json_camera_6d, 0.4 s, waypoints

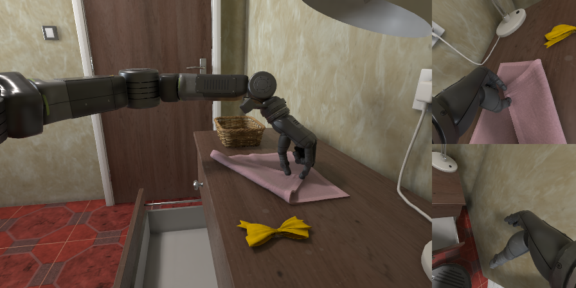R -250 -52 77, 1 95 32, 81 19 -56, 96, tips 15 -12 123, 21 106 124, 4 106 125, -13 107 122, -28 104 102. L 193 69 620, 3 95 31, -80 -16 58, 9, tips 15 -29 124, 15 -64 126, 6 -43 74, -10 -40 66, -22 -39 59. Camera 1088, -1 -95 -32
{"right": {"position": [-0.250, -0.052, 0.077], "rotation": [0.591, -0.264, 0.762, 0.806, 0.187, -0.561], "gripper": 0.096, "thumb": [0.015, -0.012, 0.123], "index": [0.021, 0.106, 0.124], "middle": [0.004, 0.106, 0.125], "ring": [-0.013, 0.107, 0.122], "little": [-0.028, 0.104, 0.102]}, "left": {"position": [0.193, 0.069, 0.620], "rotation": [-0.597, 0.263, -0.758, -0.801, -0.158, 0.577], "gripper": 0.009, "thumb": [0.015, -0.029, 0.124], "index": [0.015, -0.064, 0.126], "middle": [0.006, -0.043, 0.074], "ring": [-0.010, -0.040, 0.066], "little": [-0.022, -0.039, 0.059]}}

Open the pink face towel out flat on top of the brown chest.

{"right": {"position": [-0.250, -0.052, 0.077], "rotation": [0.591, -0.265, 0.762, 0.807, 0.186, -0.561], "gripper": 0.096, "thumb": [0.015, -0.012, 0.123], "index": [0.021, 0.106, 0.124], "middle": [0.004, 0.106, 0.125], "ring": [-0.013, 0.107, 0.122], "little": [-0.028, 0.104, 0.102]}, "left": {"position": [0.194, 0.070, 0.620], "rotation": [-0.597, 0.263, -0.758, -0.801, -0.159, 0.577], "gripper": 0.000, "thumb": [0.015, -0.035, 0.124], "index": [0.016, -0.055, 0.126], "middle": [0.006, -0.043, 0.074], "ring": [-0.010, -0.040, 0.066], "little": [-0.021, -0.039, 0.059]}}
